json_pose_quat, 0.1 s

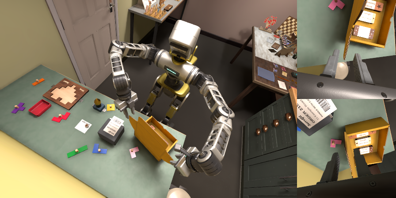R 520 -10 220, 6 34 -94, -99 15 -1, 30. L 566 306 219, -3 -34 -94, -99 15 -2, 30. Base. Camera 799 219 875, -53 -26 -81, -59 80 12
{"right": {"position": [0.520, -0.010, 0.220], "rotation": [0.136, -0.642, 0.747, 0.110], "gripper": 0.030}, "left": {"position": [0.566, 0.306, 0.219], "rotation": [0.125, 0.643, -0.746, 0.120], "gripper": 0.030}, "base": [0.000, 0.000, 0.000]}

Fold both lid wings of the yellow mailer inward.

{"right": {"position": [0.521, -0.003, 0.199], "rotation": [0.135, -0.642, 0.746, 0.110]}, "left": {"position": [0.566, 0.299, 0.199], "rotation": [0.129, 0.640, -0.749, 0.117]}}
